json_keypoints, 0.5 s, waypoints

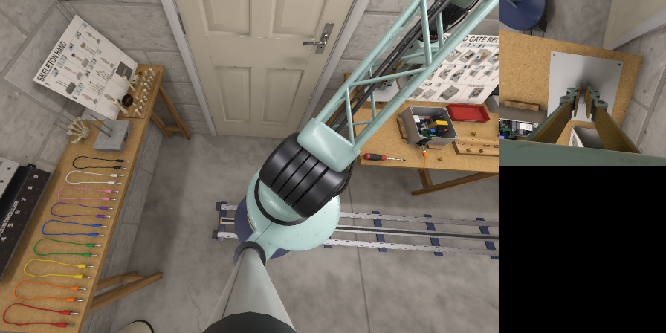R 46 -840 917, 0 -1 -100, 68 -73 0, 13. Base. Head -45 69. Camera 20 170 1627, 26 -26 -93, -71 -71 0
{"arm": {"points": [46.8, -838.9, 1037.1, 35.1, -827.9, 917.1, 57.5, -851.9, 917.2]}, "base": [0.0, 0.0, 0.000], "head": [-0.787, 1.199]}

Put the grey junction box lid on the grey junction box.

{"arm": {"points": [-87.5, -816.6, 1097.1, -94.0, -809.6, 977.0, -80.4, -824.3, 977.1]}}
